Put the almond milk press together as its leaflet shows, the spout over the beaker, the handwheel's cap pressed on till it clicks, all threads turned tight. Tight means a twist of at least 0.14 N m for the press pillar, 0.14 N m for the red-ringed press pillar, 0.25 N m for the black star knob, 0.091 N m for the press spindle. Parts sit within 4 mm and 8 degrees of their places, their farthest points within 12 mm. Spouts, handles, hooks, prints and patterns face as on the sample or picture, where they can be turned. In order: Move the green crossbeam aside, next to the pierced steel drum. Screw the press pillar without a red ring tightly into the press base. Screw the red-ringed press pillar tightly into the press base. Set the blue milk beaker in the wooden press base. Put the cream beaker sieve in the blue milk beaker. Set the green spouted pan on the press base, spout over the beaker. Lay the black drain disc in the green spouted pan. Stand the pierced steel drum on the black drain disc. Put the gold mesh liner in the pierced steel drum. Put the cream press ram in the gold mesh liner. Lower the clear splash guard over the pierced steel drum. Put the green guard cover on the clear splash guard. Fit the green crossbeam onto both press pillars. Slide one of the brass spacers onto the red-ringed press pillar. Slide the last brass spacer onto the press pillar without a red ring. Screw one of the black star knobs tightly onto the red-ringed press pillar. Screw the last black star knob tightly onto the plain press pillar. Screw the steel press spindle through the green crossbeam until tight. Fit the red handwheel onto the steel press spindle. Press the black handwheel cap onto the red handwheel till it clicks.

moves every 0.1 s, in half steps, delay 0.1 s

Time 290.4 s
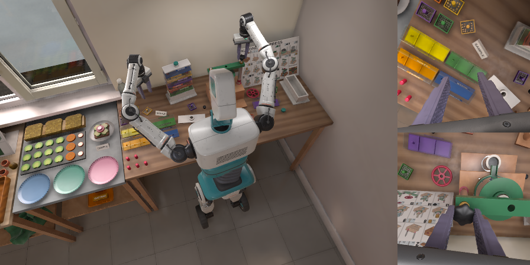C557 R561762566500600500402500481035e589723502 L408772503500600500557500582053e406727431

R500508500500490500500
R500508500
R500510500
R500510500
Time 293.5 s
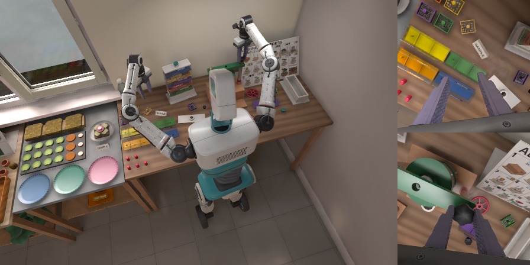C557 R561765566500600500590500543035e589720500 L408772502500600500557500582053e406727431

R500504500500610500500
R499504501499610499500
R499504501499610499500
R500504500500610500500e506502503
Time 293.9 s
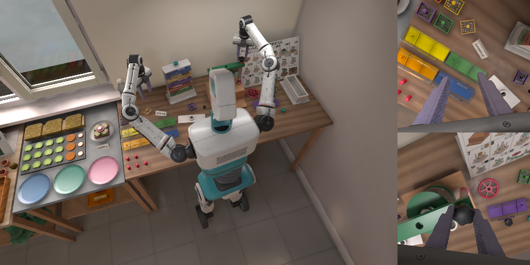C557 R561765566500600500593500463035e589719500 L408771503500600500557500582053e406727431

R500504500500610500500
R500504500497610500500
R500504500497610500500
R500504500499610499500e503506503
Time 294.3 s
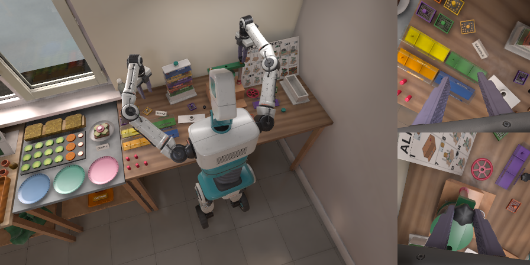C557 R561765566500600500535500406035e589719500 L408772503500600500557500582053e406727431

R500504500499610499500
R500504500499612501500
R500504500499612501500
R500504500499602499510
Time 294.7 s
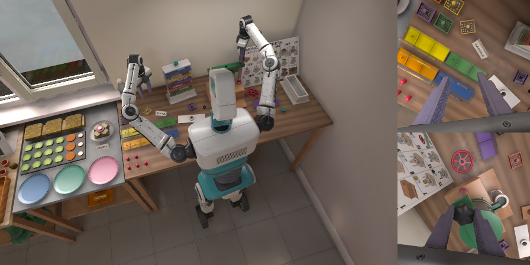C557 R561765566500600500444500417035e589719500 L408772503500600500557500582053e406726431

R500502500497564500500
R500502500499522501500
hold
hold
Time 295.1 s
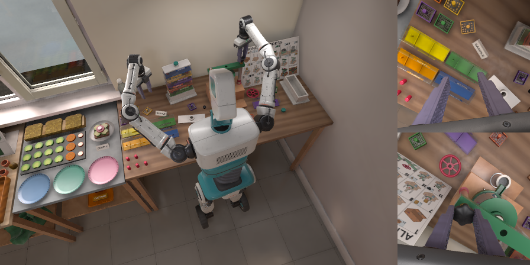C557 R561766566500600500423500436045e589719499 L408772503500600500557500582053e406726431

hold
R500500500500500500500
hold
hold
R500500500500454500500
